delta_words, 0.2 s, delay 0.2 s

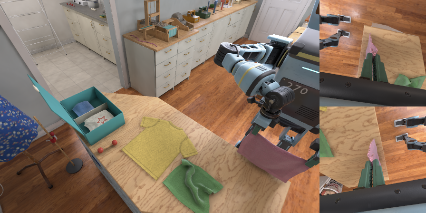R 445 593 441, 0 100 0, 71 0 71, 4. L 595 592 288, 0 100 0, -72 1 -70, 4. Base. Camera 818, 0 70 71, 100 0 0

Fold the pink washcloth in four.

R left 23 down 25 near 22 tipaway 0 open 1 L left 22 down 25 near 23 tipaway 0 open 1 B500500500
